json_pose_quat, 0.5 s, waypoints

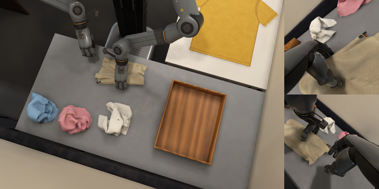R 358 -44 105, 9 16 -98, 93 34 14, 32, tips 17 22 124, 26 71 125, 6 71 124, -15 71 121. L 448 131 16, 1 0 -100, -97 -25 -1, 77, tips 17 0 124, 28 -93 125, 6 -94 124, -17 -93 121. Base. Camera 721 349 1165, -19 -6 -98, -30 95 0
{"right": {"position": [0.358, -0.044, 0.105], "rotation": [0.009, -0.566, -0.819, -0.091], "gripper": 0.032, "thumb": [0.017, 0.022, 0.124], "index": [0.026, 0.071, 0.125], "middle": [0.006, 0.071, 0.124], "ring": [-0.015, 0.071, 0.121]}, "left": {"position": [0.448, 0.131, 0.016], "rotation": [0.002, -0.791, 0.612, -0.002], "gripper": 0.077, "thumb": [0.017, 0.000, 0.124], "index": [0.028, -0.093, 0.125], "middle": [0.006, -0.094, 0.124], "ring": [-0.017, -0.093, 0.121]}, "base": [0.000, 0.000, 0.000]}

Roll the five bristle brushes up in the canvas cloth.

{"right": {"position": [0.359, -0.043, 0.105], "rotation": [0.010, -0.566, -0.819, -0.091], "index": [0.026, 0.072, 0.125]}, "left": {"position": [0.448, 0.132, 0.013], "rotation": [-0.001, -0.791, 0.612, 0.000], "gripper": 0.066, "thumb": [0.017, -0.006, 0.123], "index": [0.028, -0.087, 0.125], "middle": [0.006, -0.089, 0.124], "ring": [-0.017, -0.088, 0.121]}}
